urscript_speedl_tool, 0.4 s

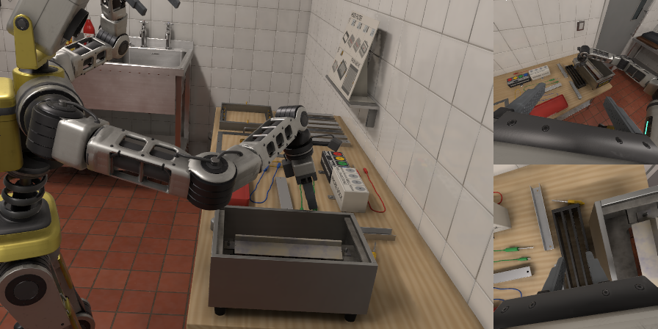R 196 506 986, 34 94 0, 1 0 -100, 39. L -216 118 1249, 72 55 -42, -57 12 -81, 110. Base. Camera 657, 3 40 92, 100 -8 0

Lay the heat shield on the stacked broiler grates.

speedl(in_tool([-0.057, 0.189, -0.098, 0.00, 0.00, 0.00]), a=5) # right
rq_move(205) # right
speedl(in_tool([0.000, 0.000, 0.000, 0.00, 0.00, 0.00]), a=5) # left
rq_move(0) # left
set_base([0.000, 0.000, 0.000])
